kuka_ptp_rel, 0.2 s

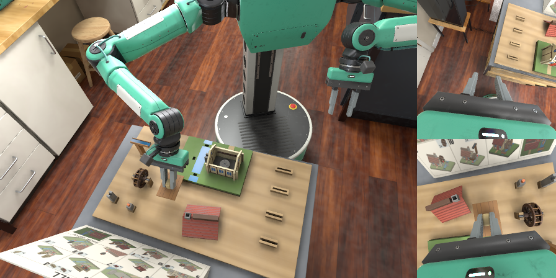R joints 64 71 -67 108 -121 78 61, 603 -463 94, 39 -17 -90, -41 -91 0, 15. L joints 95 39 -91 133 -117 81 77, 494 77 187, 50 -18 -85, -34 -94 0, 40. Torso joints 529. Camera 987 -314 848, -57 -1 -82, 11 99 -9

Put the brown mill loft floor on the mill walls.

R: PTP_REL {A1 1.35, A2 0.91, A3 1.23, A4 3.08, A5 5.19, A6 -0.98, A7 -12.14}
R: GRIP(0.5)
